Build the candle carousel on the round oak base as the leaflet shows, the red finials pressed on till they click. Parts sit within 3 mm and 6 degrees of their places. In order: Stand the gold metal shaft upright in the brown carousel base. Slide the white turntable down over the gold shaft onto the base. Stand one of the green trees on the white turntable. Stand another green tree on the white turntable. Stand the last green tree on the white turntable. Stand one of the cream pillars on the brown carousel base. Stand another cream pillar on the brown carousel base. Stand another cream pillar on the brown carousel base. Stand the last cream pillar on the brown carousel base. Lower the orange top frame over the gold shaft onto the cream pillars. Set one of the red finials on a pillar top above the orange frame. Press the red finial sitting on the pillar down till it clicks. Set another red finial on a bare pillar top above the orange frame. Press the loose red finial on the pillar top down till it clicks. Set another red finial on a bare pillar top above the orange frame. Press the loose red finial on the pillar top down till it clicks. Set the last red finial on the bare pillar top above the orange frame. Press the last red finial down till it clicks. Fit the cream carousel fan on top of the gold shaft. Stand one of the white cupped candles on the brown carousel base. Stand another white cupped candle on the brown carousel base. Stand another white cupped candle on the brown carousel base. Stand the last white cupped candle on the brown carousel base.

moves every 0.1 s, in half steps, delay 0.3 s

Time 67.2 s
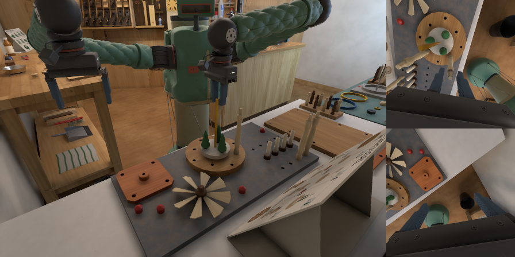C530 R427557379500600500403500477110e355532479 L521571418500600500444500583031e620504498

L606486467e540522512
L622492463e544528514
L628494463e544528514
L630494463e540528512
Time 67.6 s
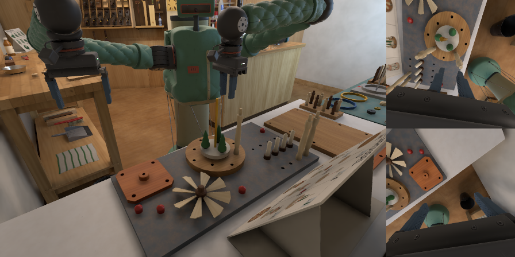C530 R427557379500600500403500477110e355532478 L533566414500600500444500583031e628505502

L630494461e536530508
L632494459e530532506
L626496461e524530502
L612498467e518528498
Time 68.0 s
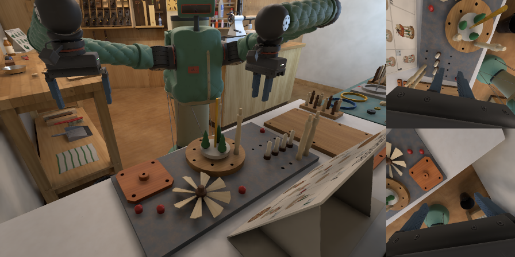C530 R427557379500600500403500477110e355532479 L559565406499600500444500583031e639509507

L590500475e510524494
L560510485
L532518492
L510518498
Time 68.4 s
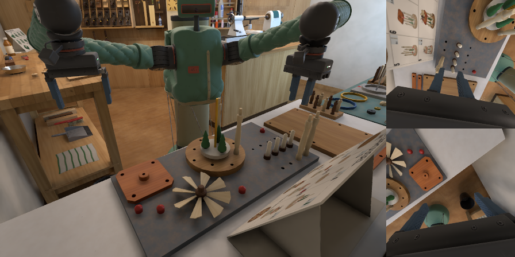C530 R427557379500600500403500477110e355532479 L583565398499600500444499583031e645513510

L504512502
L502506504
hold
hold
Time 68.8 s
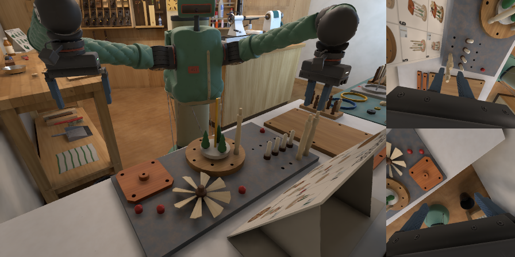C530 R427557379500600500403500477110e355532479 L589569396500600500444500583031e647515510

L500496502
hold
hold
hold
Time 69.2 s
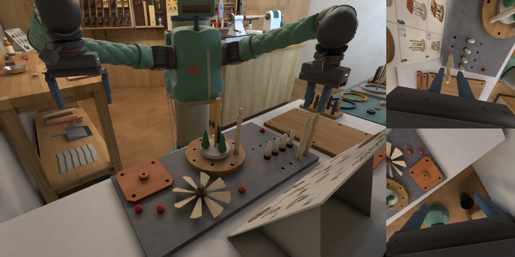C530 R427557379500600500403500477110e355532479 L590570396500600500444500583031e647515510

L502514504
L502530504
L502540502e490522478
L500534502
L498522504500500500500
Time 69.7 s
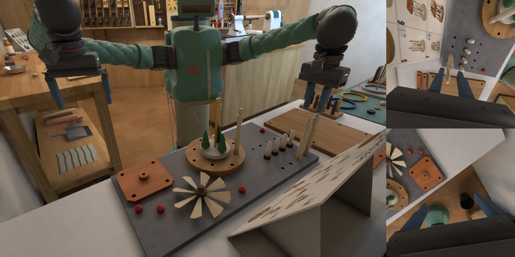C530 R427557379500600500403500477110e355532479 L590572396500600500444500583031e648517510

L500514504
L502504502
hold
L502498502500500500469
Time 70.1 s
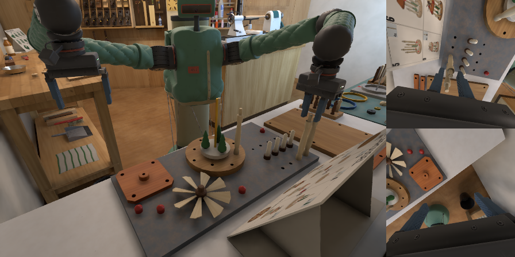C530 R427557379500600500403500477110e355532479 L589578396500600500444500583031e648519509

hold
hold
hold
L502496504
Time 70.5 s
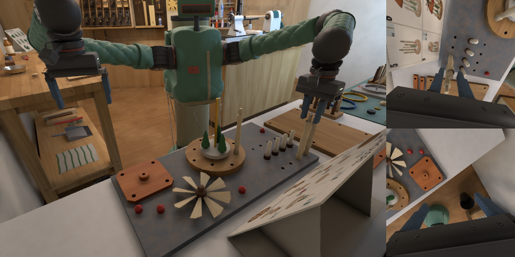C530 R427557379500600500403500477110e355532479 L589579396500600500444500583029e648519509

hold
hold
hold
L502476502
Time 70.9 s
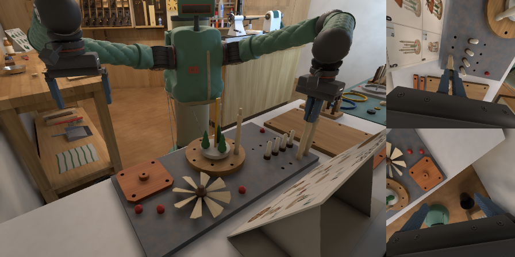C530 R427557379500600500403500477110e355532479 L589579396500600500444500583009e648519509

L498454502
L476434500e466480480
L450424495e448472469
L418420487e430472457
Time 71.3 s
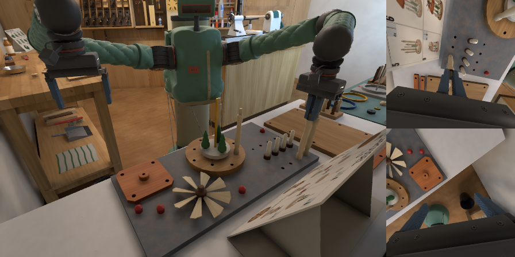C530 R427557379500600500403500477110e355532479 L589575396500600500444500583009e647518510

L394428483e413476445
L376452479e403484439
L362470477e393492435
L362492477e391504433
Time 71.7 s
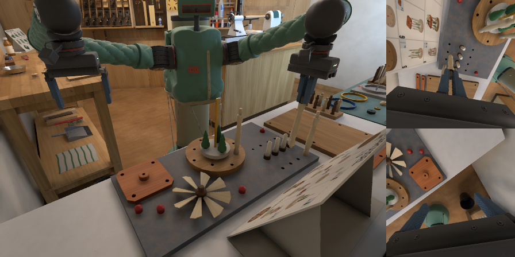C530 R427557379500600500403500477110e354532479 L574560393500600500444500583009e636510504

L358506477e387514433
L360514477e385520435
L360518477e379524439
L376518481e387528447
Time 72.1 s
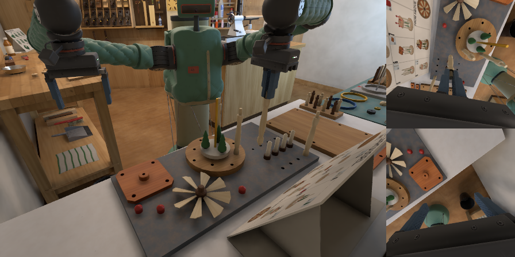C530 R427557379500600500403500477110e355532479 L544557387500600501444500583009e616507493

L402520485e406530457
L442526493
L474534498
L496528502
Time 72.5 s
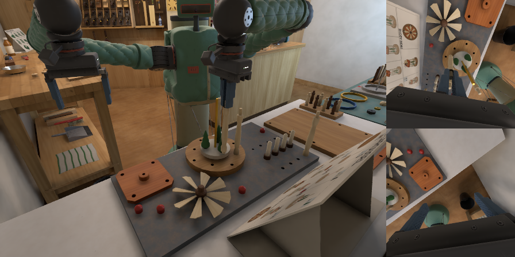C530 R427557379500600500403500477110e355532479 L518562383500600501444500583009e595510484

L500518502
hold
L500500504
hold
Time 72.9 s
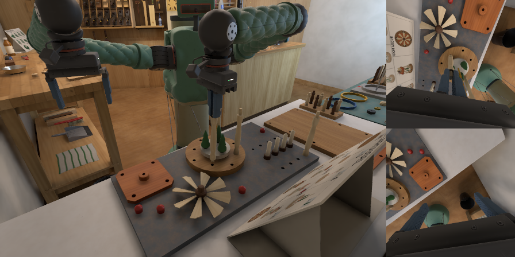C530 R427557379500600500403500477110e355531479 L514568382500600500444500583009e594513482

hold
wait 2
L502504502
L502510502
L502512502
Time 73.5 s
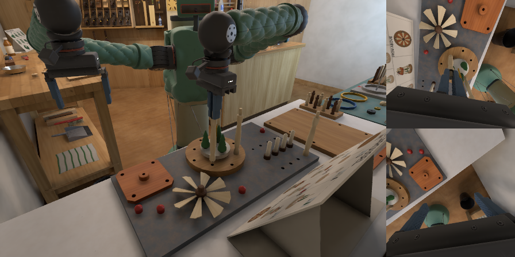C530 R427557379500600500403500477110e355531479 L514568382500600500444500583009e594513482

L502508502
L500506504
L500504504
hold
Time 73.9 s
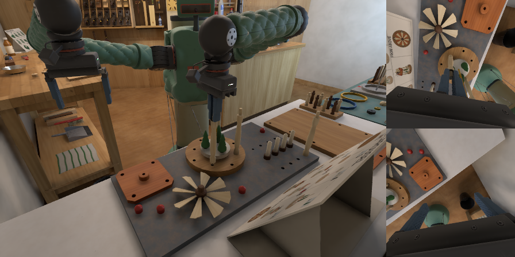C530 R427557379500600500403500477110e355531479 L514571382500600500444500583009e594515482

L502498502
hold
hold
L502502504e480512490
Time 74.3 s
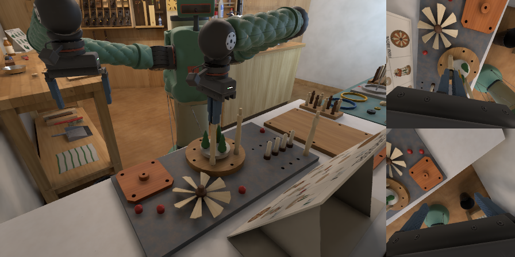C530 R427557379500600500403500477110e355531479 L514572382500600500444500583009e594515482

L502506504500500500522
L502504502
L502500502
hold
hold
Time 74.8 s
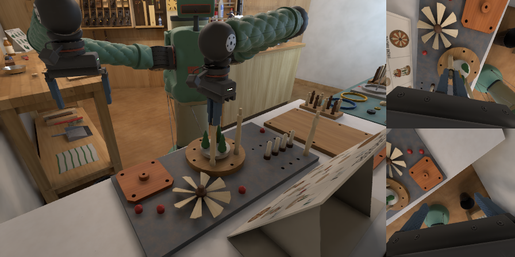C530 R427557379500600500403500477110e355532479 L514574382500600500444500583031e594515482

hold
L518488506
L538480512
L568466517e538496514
L590460525e554490521
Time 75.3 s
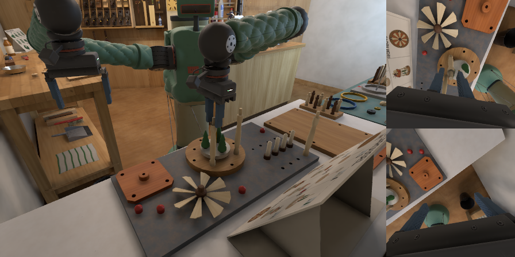C530 R427557379500600500403500477110e355532479 L515573382500600500444500583031e595515482

L616456529e572492531
L628466533e580500535
L634478533e584506537
L634486533e582510539
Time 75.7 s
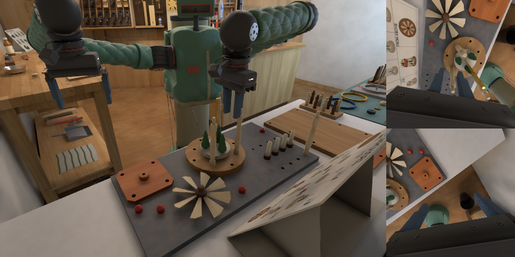C530 R427557379500600500403500477110e355531479 L533566386500600500444500583031e610510489

L636494535e582514541
L636498535e578518543
L634500535e574520545
L634502535e570524545
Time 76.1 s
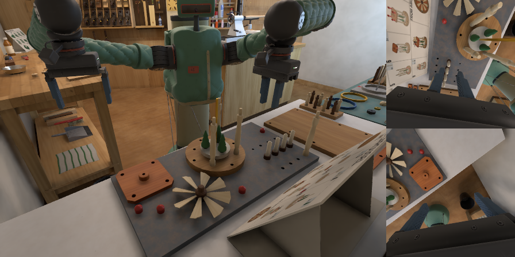C530 R427557379500600500403500477110e355532479 L561563393500600500444500583031e631510501

L624504533e560524539
L600506527e544522530
L566512517e526520514
L536520510
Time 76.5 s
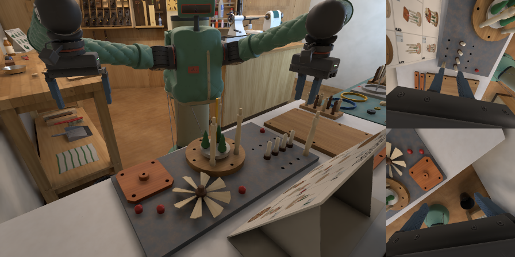C530 R427557379500600500403500477110e355532479 L589564400500600500444500583031e648512513

L514520506
L506516504
L502506502
hold
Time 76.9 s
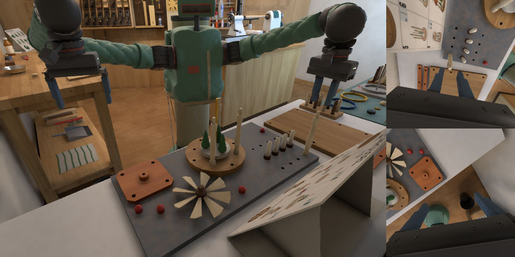C530 R427557379500600500403500477110e354532479 L598568402500600500444500583031e653515517

hold
hold
hold
L502514504
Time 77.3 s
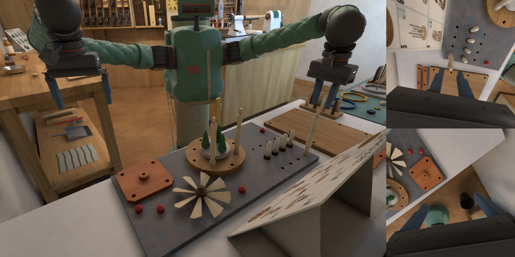C530 R427557379500600500403500477110e355532479 L598569402500600500444500583031e654516517

L502530504498500500500
L502538502
L502534502e494518484
L502524502
L500514504
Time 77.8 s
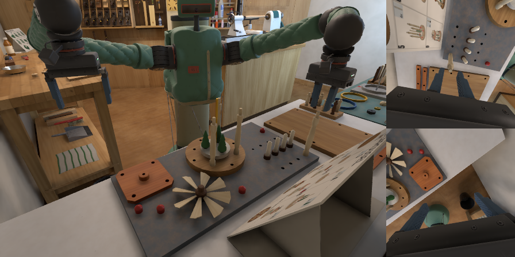C530 R427557379500600500403500477110e355532479 L598574402500600500444500583031e655518517

hold
hold
L502498502
L502498502500500500469
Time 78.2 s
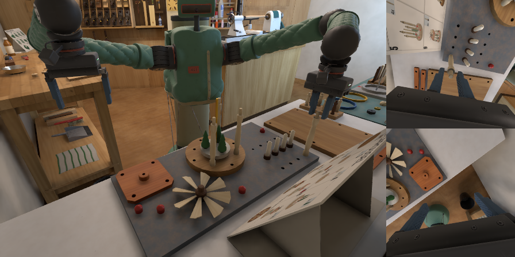C530 R427557379500600500403500477110e354532479 L598579402500600500444500583031e655519516

hold
hold
hold
hold
hold
